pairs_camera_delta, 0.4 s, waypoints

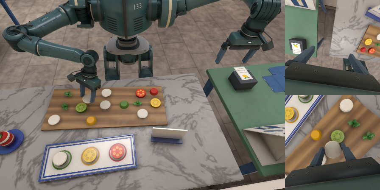R -275 11 768, -25 81 54, -86 -44 27, 55. L 378 -147 652, -3 58 82, -100 4 -6, 110. Base. Camera 1585, 3 -58 -82

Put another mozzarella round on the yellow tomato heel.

R: position x=+27 y=+119 z=-85 rotation rx=+0.1 ry=-13.5 rz=-19.9 grip=-1 | L: position x=+0 y=+0 z=+0 | base forward=+0 left=+0 turn_left=+0.0
